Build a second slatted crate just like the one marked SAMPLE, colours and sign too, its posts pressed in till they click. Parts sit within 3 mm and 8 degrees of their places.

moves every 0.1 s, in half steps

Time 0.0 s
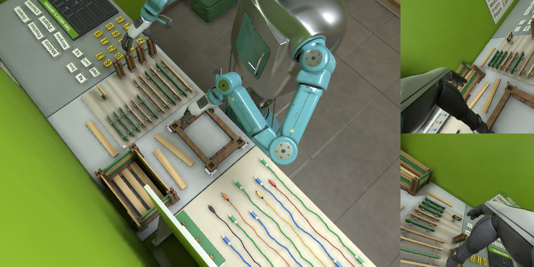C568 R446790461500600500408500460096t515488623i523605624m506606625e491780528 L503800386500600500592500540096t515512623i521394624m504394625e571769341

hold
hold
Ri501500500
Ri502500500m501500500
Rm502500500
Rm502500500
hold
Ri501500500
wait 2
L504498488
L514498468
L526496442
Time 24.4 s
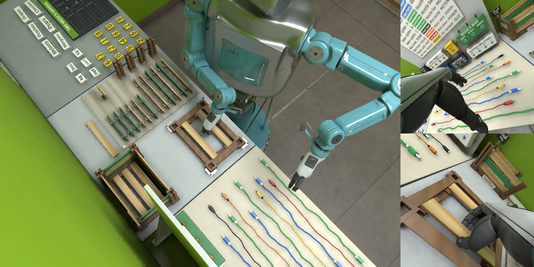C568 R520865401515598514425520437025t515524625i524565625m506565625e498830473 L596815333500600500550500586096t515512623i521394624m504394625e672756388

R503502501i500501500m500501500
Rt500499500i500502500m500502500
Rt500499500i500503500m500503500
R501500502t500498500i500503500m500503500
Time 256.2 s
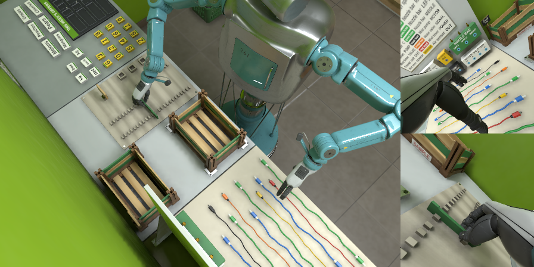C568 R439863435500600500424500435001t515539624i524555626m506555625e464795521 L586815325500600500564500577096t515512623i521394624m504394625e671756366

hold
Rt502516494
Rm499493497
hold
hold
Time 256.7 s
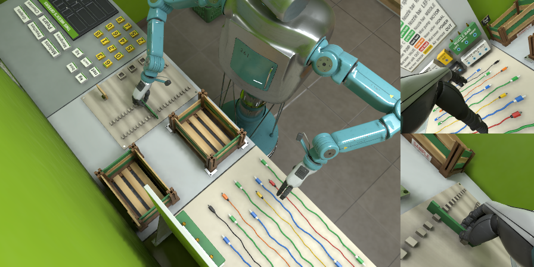C568 R439863435500600500424500435001t515539624i525555626m506555625e464795521 L586815325500600500564500577096t515512623i521394624m504394625e671756366

R499482498
R502466499500498500500
R513454495500488500500
R526452489501476497500
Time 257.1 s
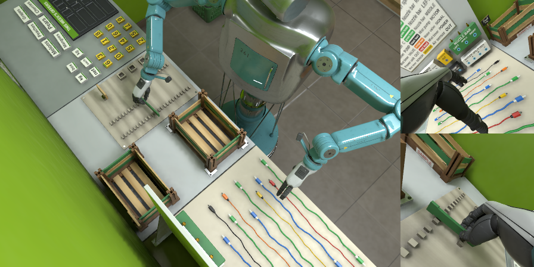C568 R441856434500600500428500431001t515539624i525555626m506555625e463792522 L586815325500600500564500577096t515512623i521394624m504394625e671756366

R535454484501466497500e485466506
R538460482501462497500
R541464483499462498500
R541466483499462498500
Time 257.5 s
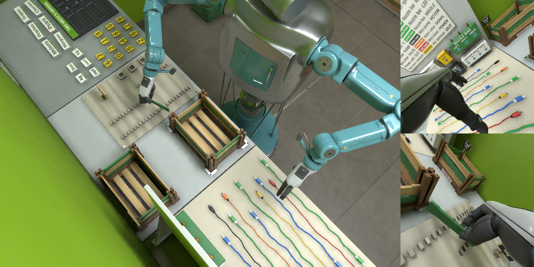C568 R449847430501600500449501414001t515539624i525555625m506555625e460786523 L586815325500600500564500577096t515512623i521394624m504394625e671756366

R539468484501462497500
R539470484500462496500
R538470482500462496500
R541470483501462497500
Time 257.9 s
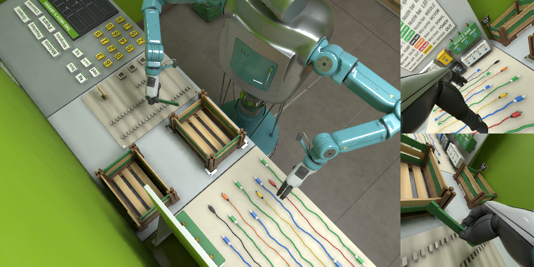C568 R458841427503600501475501403001t515539624i525555625m506555625e459783522 L586815325500600500564500577096t515512623i521394624m504394625e671756366

R541472483499462498500
R541472483499462498500
R538472482501464497500
R538474482501464497500
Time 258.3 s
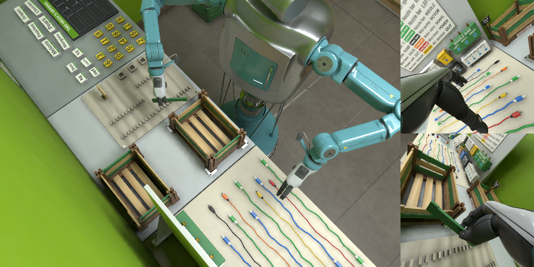C568 R466835423503600502502502400001t515539624i524555625m506555625e457783519 L586815325500600500564500577096t515512623i521394624m504394625e671756366

R539476484500462496500
R541478483500462496500
R541478483501462497500
R541478483499462498500
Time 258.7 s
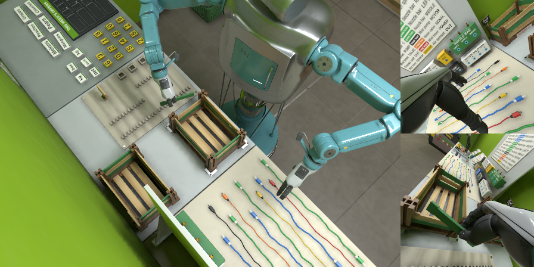C568 R475830420505600503530501405001t515539624i524555625m506555625e456784512 L586815325500600500564500577096t515512623i521394624m504394625e671756366

R540480481499462498500
R538484482501462497500
R539488484501462497500
R539494484501464497500
